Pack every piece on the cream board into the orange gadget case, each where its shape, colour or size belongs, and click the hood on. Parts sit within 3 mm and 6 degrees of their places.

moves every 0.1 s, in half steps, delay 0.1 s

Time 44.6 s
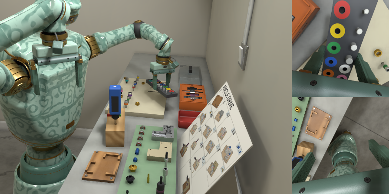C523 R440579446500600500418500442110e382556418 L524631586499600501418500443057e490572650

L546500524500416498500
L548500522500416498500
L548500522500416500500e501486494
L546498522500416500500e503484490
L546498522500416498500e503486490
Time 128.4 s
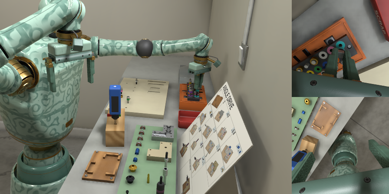C523 R448579453500600500425500434110e394556419 L565629586500600501423501436011e499588612

L498508502
L498510502498500502500
L500512500
L500514500
L498510500
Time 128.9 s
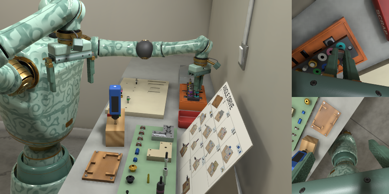C523 R448579453500600500425500434110e394556419 L565632586499600500423499436011e499590612

hold
hold
L500500500500500500510
L500500500500500500505
hold
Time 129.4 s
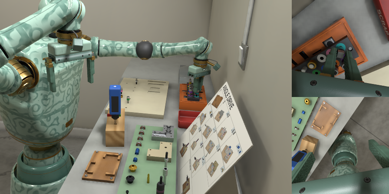C523 R448579453500600500425500434110e394556419 L565633586499600500423500436021e499590612

hold
L498496502
L498484502
L493472505
L476466516
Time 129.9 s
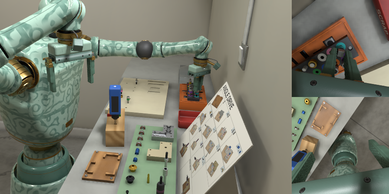C523 R448579453500600500425500434110e394556419 L565630586499600500423500436016e499589613

L459470532
L437484550500500500500
L422498563
L411506570
L407506572
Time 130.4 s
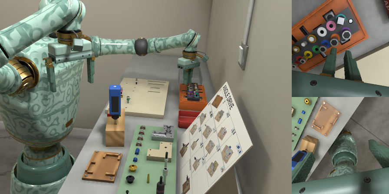C523 R448579453500600500425500434110e394556419 L551627597501600500423501436016e495591633

L405506572500502504500
L405506570
L407508570
L407506572
L407506570
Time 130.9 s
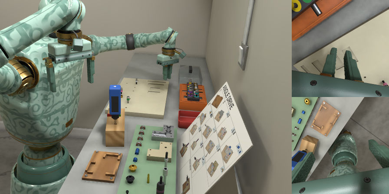C523 R448579453500600500425500434110e394556419 L525628616500600500423500437016e474591664

L407506570502502502500
L407506572
L407506570
L409506568
L416506565
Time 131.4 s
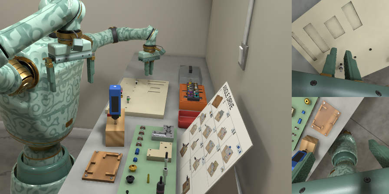C523 R448579453500600500425500434110e394556419 L501630634500600501422501437016e447585681

L429514554
L446524539
L468528525
L485526513
L496518504
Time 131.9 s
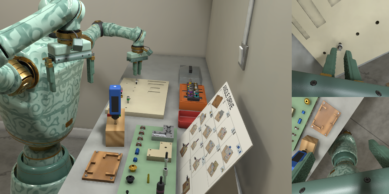C523 R448579453500600500425500434110e394556419 L489635643500600501422500437016e430580684

L498510502
hold
hold
hold
L500510500498502500500
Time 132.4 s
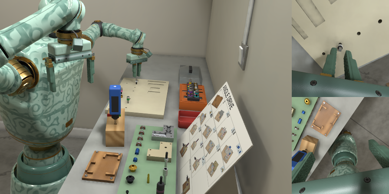C523 R448579453500600500425500434110e394556419 L489637643500600501422500437016e430580684

L502520498
L502522500
L500518500
L500510500
L498504500
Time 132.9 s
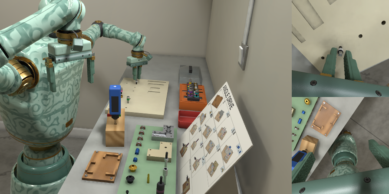C523 R448579453500600500425500434110e394556419 L489641643499600500421500438016e430580684

hold
hold
L500500500500500500484
hold
hold
hold
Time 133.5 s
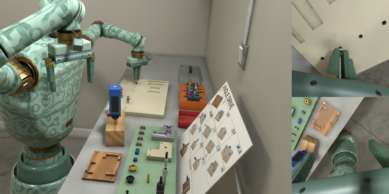C523 R448579453500600500425500434110e394556419 L489642643499600500421500438005e430580684

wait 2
L498492500
L498482500
L498472500
L500462500
L506444497
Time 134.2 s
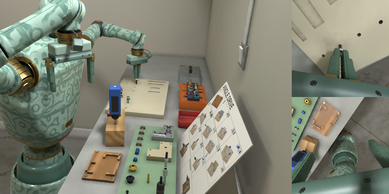C523 R448579453500600500425500434110e394556419 L489636643500600500421500438005e430580684

L517430490
L538438477
L562456463
L583476453
L593486446
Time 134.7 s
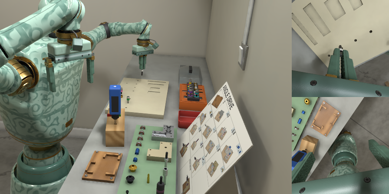C523 R448579453500600500425500434110e394556419 L501623636499600500422499438005e447584680

L596490442500498498500e613540446
L596490442
L596488442
L596490442e587504428
L598490443e577486427
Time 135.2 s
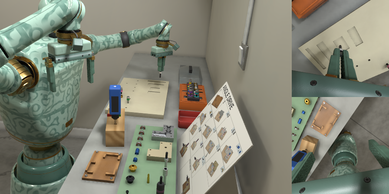C523 R448579453500600500425500434110e394556419 L524621623498600499422498437005e470591668

L595490444500498496500
L598488443
L597488445
L595490444
L591492446500498496500
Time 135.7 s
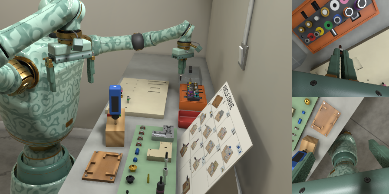C523 R448579453500600500425500434110e394556419 L552619607498600499423498437005e492587640

L579498453
L566508460
L542530476
L521546488
L508544499
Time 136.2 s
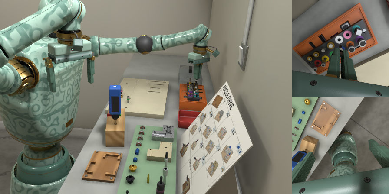C523 R448579453500600500425500434110e394556419 L566624599500600500423499436005e499586619

L504532500
L500516500
L498508500
hold
hold
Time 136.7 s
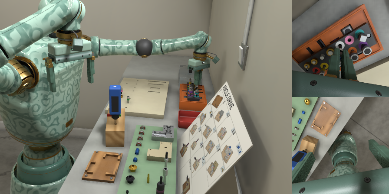C523 R448579453500600500425500434110e394556419 L566629599500600500423500436005e498589619

hold
L500500500
L500504502502500502500
L500508502
L500508500
L500512500
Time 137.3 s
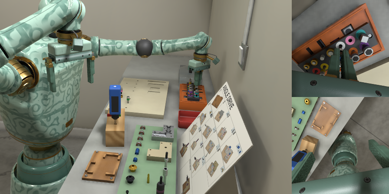C523 R448579453500600500425500434110e394556419 L566630599499600501423500436005e499589618

L498514500
L498512500
L500506500
hold
hold
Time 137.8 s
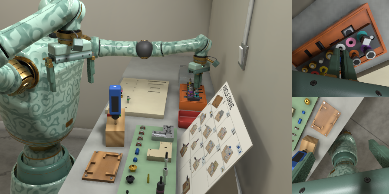C523 R448579453500600500425500434110e394556419 L566633599499600501423500436005e499591618

L498500500500500500510
L498500500500500500505
hold
hold
L500496502
